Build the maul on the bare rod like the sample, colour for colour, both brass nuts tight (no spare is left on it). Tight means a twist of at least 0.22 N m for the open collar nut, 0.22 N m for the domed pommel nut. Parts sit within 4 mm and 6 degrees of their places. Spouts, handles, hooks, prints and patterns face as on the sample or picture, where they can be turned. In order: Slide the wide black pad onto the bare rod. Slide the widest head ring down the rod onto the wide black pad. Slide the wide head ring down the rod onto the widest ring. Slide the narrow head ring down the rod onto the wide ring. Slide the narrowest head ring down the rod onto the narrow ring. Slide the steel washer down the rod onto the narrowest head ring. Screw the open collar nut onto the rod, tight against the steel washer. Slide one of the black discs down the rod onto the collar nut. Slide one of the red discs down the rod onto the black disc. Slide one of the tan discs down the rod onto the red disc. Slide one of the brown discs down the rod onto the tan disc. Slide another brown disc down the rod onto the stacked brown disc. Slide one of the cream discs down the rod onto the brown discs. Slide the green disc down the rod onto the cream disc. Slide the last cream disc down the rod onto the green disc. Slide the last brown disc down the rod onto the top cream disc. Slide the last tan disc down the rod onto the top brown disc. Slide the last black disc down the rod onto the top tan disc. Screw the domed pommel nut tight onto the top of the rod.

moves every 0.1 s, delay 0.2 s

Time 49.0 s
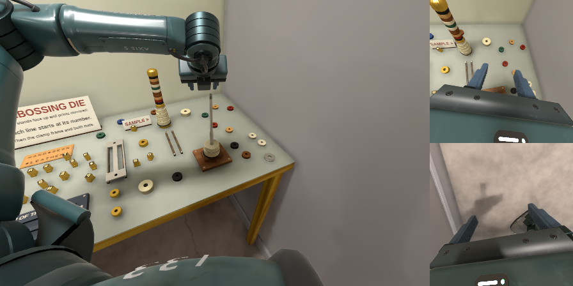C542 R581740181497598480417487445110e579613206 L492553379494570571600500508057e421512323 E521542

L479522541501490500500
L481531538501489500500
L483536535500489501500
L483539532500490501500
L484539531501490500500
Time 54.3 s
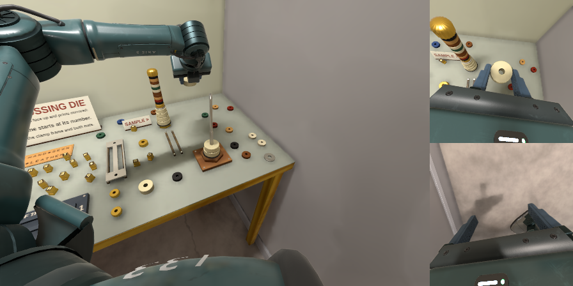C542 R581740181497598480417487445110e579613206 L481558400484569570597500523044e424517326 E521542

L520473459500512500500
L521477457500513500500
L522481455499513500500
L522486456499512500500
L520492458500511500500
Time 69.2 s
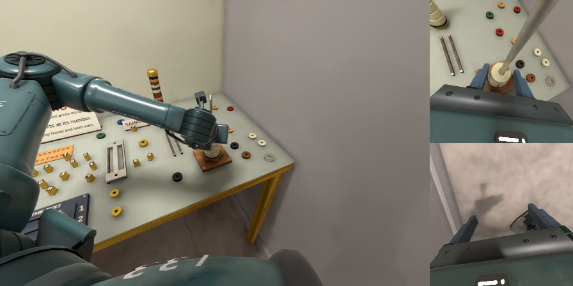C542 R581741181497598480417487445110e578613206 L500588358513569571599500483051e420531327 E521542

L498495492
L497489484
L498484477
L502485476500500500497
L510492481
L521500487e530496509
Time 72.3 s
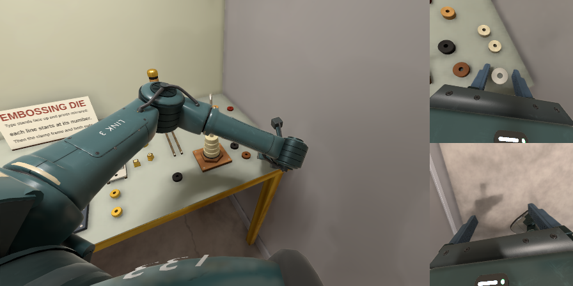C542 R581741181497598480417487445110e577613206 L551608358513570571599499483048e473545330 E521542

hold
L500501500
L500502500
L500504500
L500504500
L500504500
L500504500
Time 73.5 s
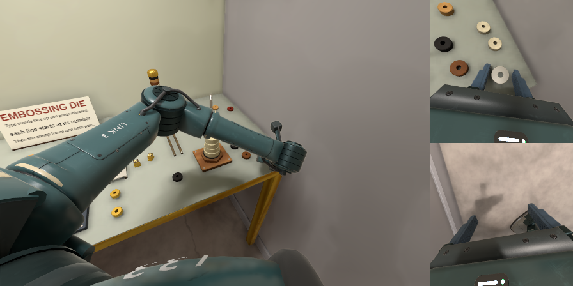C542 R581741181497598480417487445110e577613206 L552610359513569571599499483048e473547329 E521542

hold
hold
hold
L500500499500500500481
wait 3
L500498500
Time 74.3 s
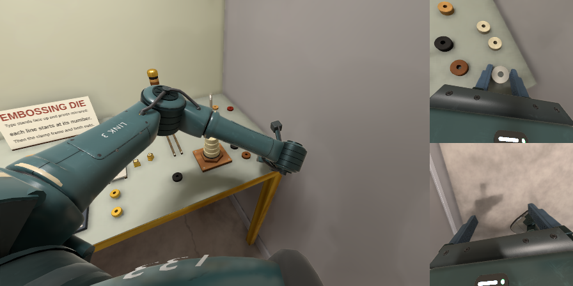C542 R581741181497598480417487445110e577613206 L552610358513570571599499483038e473547329 E521542

L500492500
L500483500500500500490
L498470500
L494460500
L489454500
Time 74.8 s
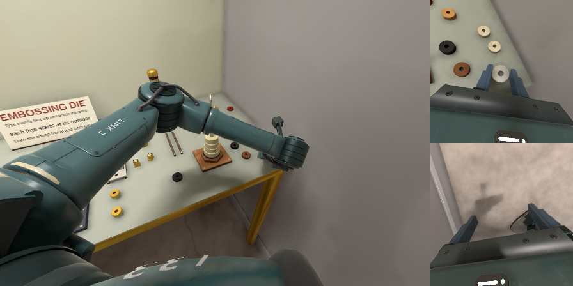C542 R581741181497598480417487445110e577613206 L551605358513570571598499483037e473545330 E521542

L483453500
L479454500e476471503
Re500500500 L476455500
L475455500
L474456501
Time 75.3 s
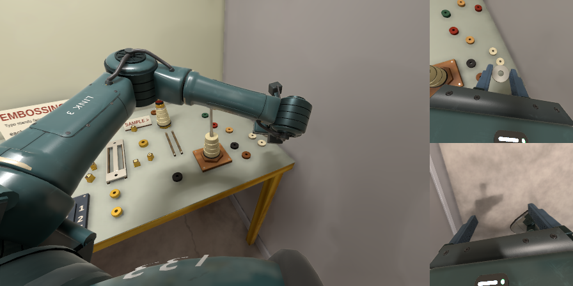C542 R581741181497598480417487445110e578613206 L543580358513569571598500483037e463531332 E521542

L472457500
L470458500
L468460500
L465463500
L461468500
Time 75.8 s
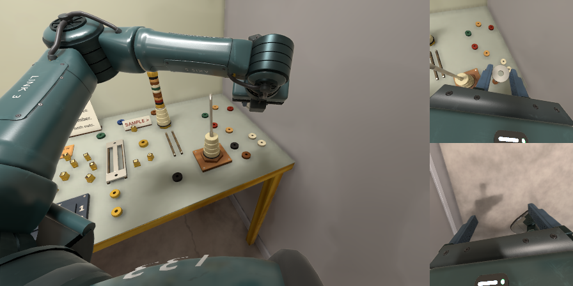C542 R581741181497598480417487445110e577613206 L527556358512569571599500483037e447519331 E521542

L459473500e460489488
L460481500e462495488
L464489500e466502489
L474500501
L484508501
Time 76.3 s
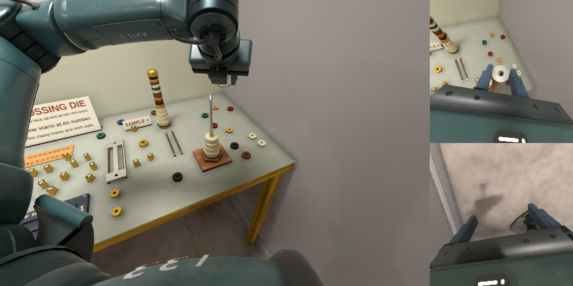C542 R581741181497598480417487445110e577613206 L506542358512569571599500483037e426514326 E521542

L492512500
L497513500
L500511500
L501508500
hold
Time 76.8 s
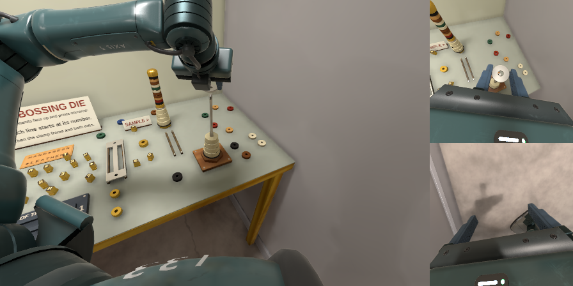C542 R581741181497598480417487445110e578613206 L499546358512569571599500483037e418517323 E521542

L500501500
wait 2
L500501501
L500502501
L500505501
L500510500
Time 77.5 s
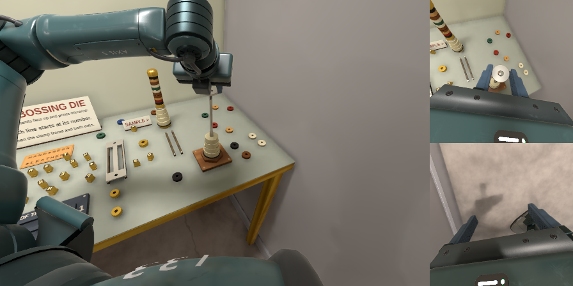C542 R581741181497598480417487445110e578613206 L500548358512569571599500483037e418518324 E521542

L500518500
L500526500
L500536500
L500543500e500517504
L500546500e501515503
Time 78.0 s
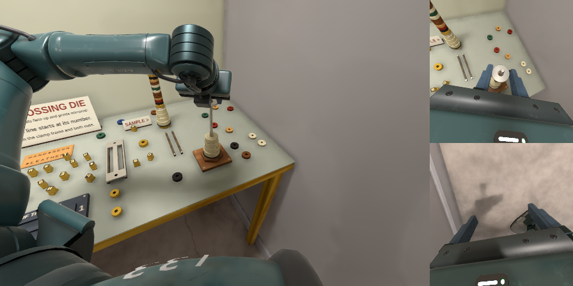C542 R581741181497598480417487445110e578613206 L500558359512569571599500483037e417522324 E521542

L500545500
L501538499
L500529499
L500519500
L500511500
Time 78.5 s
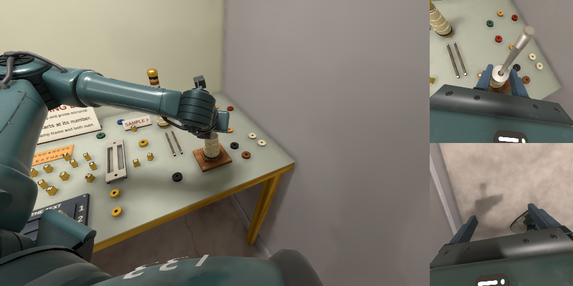C542 R581741181497598480417487445110e578613206 L500581358512569571599500483037e418531326 E521542

L500505500
hold
hold
L500501500500500500511
hold
hold
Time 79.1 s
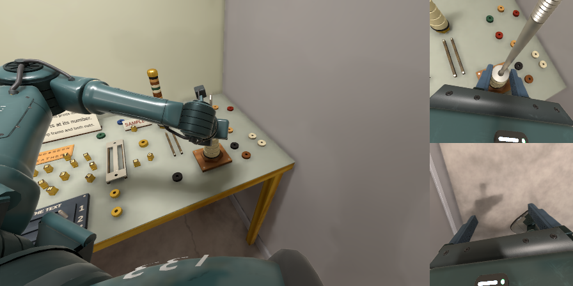C542 R581741181497598480417487445110e578613206 L500585359513569571599500483037e418534327 E521542

hold
L499498496
L498495489
L497492482
L495489477
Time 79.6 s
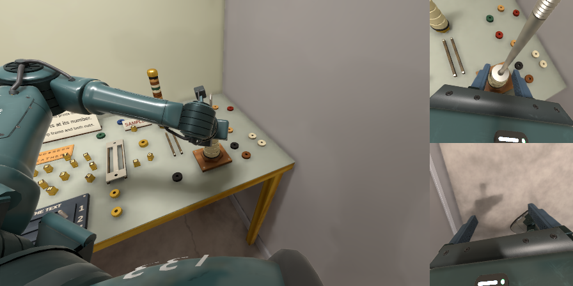C542 R581741181497598480417487445110e578613206 L500585358513569571599500483048e418534327 E521542

L491490481499500500497
L485493493498500501500e486493493
Re497500500 L476496505496500501500
L466498512495500501500
L458500516494500501500
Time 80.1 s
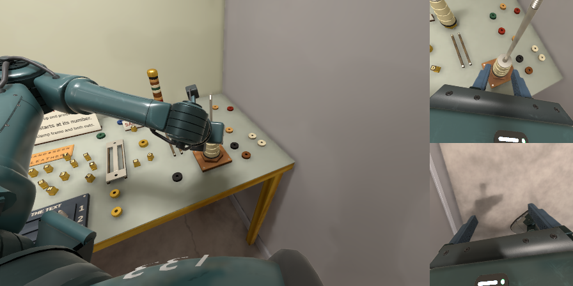C542 R582741181498598480417487445110e577613206 L495580349512570570599500483045e414532325 E521542

L454502518494500501500
L453505519494500501500
L453508520495500501500
L454511521495499500500
L454512522495499501500
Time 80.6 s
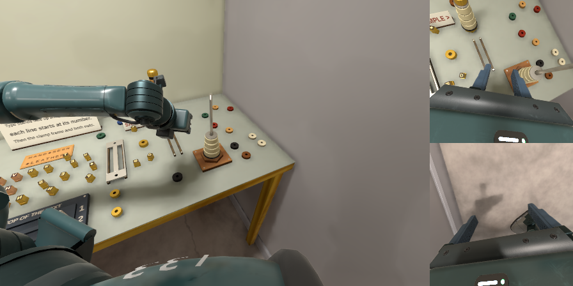C542 R581741181497598480417487445110e577613206 L473581358511577562599500483045e393535309 E521542

L455513522495500501500
L455515521496500501500
L457517520496500501500
L462518519496500501500
L471521515497500501500
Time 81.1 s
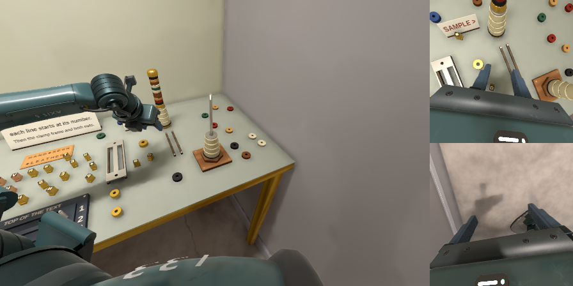C542 R581741181497598480417487445110e577613206 L448588370509583555599500484045e382538294 E521542

L483525509
L492524504
L498517501500500500500
L500509500
hold
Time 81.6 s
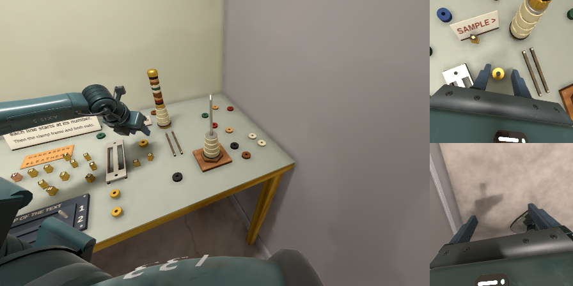C542 R581741181497598480417487445110e577613206 L435600377508586551599500483045e381540292 E521542

hold
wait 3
L500499500
hold
hold
hold
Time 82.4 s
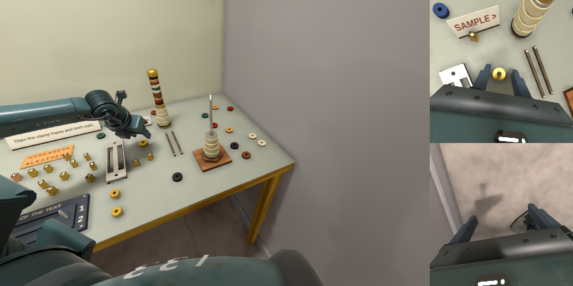C542 R581741181497598480417487445110e577613206 L435602377508586551599500483045e381540293 E521542

L500505500
L500511499
L500516499
L499517500
L499513500
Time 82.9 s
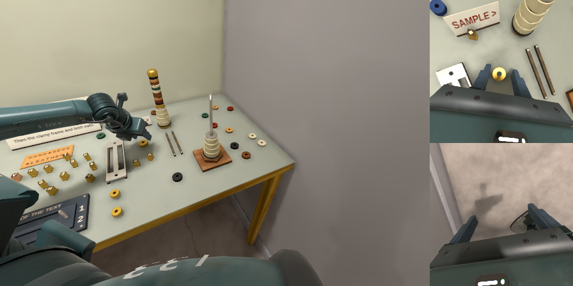C542 R581741181497598480417487445110e577613206 L435605377509586551599500483045e381540293 E521542

L500508500
hold
hold
L500500500500500500480
hold
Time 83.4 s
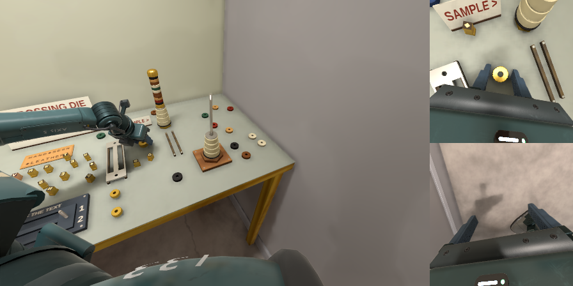C542 R581741181497598480417487445110e577613206 L435610377509586551599500483045e382541294 E521542

hold
hold
hold
hold
L500492500500500500490
L500483500
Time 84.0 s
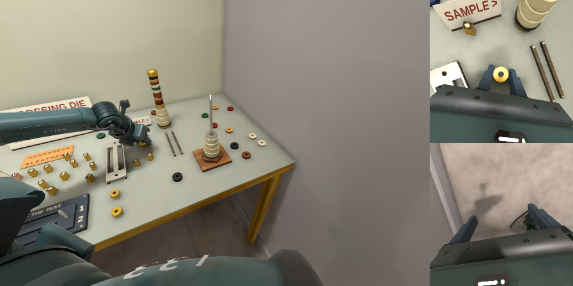C542 R581741181497598480417487445110e577613206 L435610377509586551599500483032e382541294 E521542

L502470499
L506461498
L513455496
L520455495
L525456494
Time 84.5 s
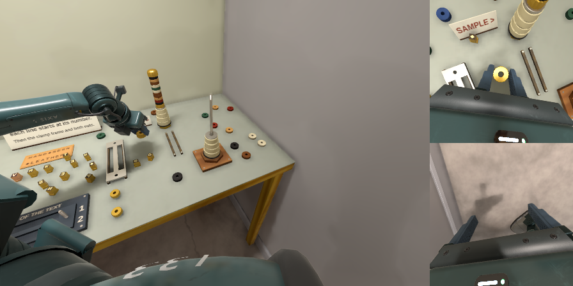C542 R581741181497598480417487445110e577613206 L437596376508586551599500484032e381540292 E521542

L528458493
L529459493
L530459493
L531460492e516486520
L532462491e518483521
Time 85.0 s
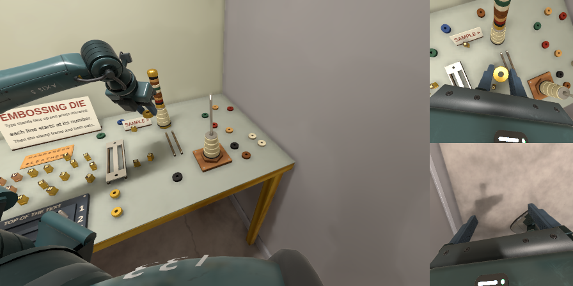C542 R581741181497598480417487445110e577613206 L451572372508585551599501484032e385537298 E521542

L535463491e520484522
L537466491e524482523
L539469491
L540471490
L543476489
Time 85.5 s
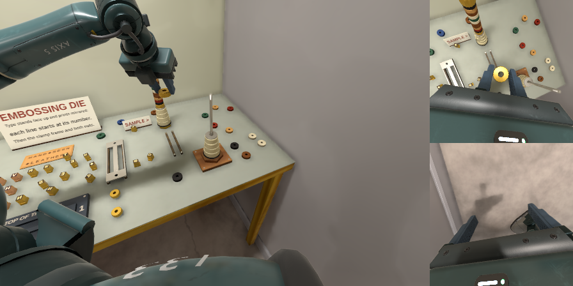C542 R581741181497598480417487445110e577613206 L469552367508585552599501484032e396528311 E521542

L545480489
L543487489
L538493490500500499500
L528501493e522492508
Re502500500 L519508495e513496505
